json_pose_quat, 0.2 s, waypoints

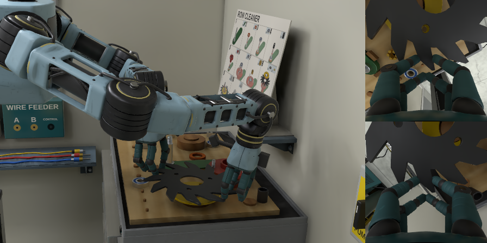R 540 -282 88, -13 10 -99, 57 82 0, 19, tips 19 -18 130, 19 17 131, -19 5 126, -19 -5 126. L 364 -131 96, 5 -3 -100, -57 -82 0, 19, tips 20 17 130, 19 -18 131, -19 -5 126, -19 5 126. Base. Camera 217 -1198 563, 19 93 -30, 98 -19 4
{"right": {"position": [0.540, -0.282, 0.088], "rotation": [0.079, -0.297, -0.951, -0.027], "gripper": 0.019, "thumb": [0.019, -0.018, 0.130], "index": [0.019, 0.017, 0.131], "middle": [-0.019, 0.005, 0.126], "ring": [-0.019, -0.005, 0.126]}, "left": {"position": [0.364, -0.131, 0.096], "rotation": [0.007, 0.954, -0.299, 0.026], "gripper": 0.019, "thumb": [0.020, 0.017, 0.130], "index": [0.019, -0.018, 0.131], "middle": [-0.019, -0.005, 0.126], "ring": [-0.019, 0.005, 0.126]}, "base": [0.000, 0.000, 0.000]}

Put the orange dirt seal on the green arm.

{"right": {"position": [0.540, -0.279, 0.071], "rotation": [0.076, -0.301, -0.950, -0.026], "gripper": 0.004, "thumb": [0.018, 0.007, 0.119], "index": [0.018, -0.019, 0.110], "middle": [-0.019, -0.014, 0.113], "ring": [-0.019, 0.014, 0.114]}, "left": {"position": [0.362, -0.132, 0.075], "rotation": [0.012, 0.953, -0.302, 0.032], "gripper": 0.004, "thumb": [0.019, -0.005, 0.121], "index": [0.020, 0.018, 0.109], "middle": [-0.019, 0.015, 0.114], "ring": [-0.019, -0.015, 0.114]}, "base": [0.001, 0.000, -0.001]}
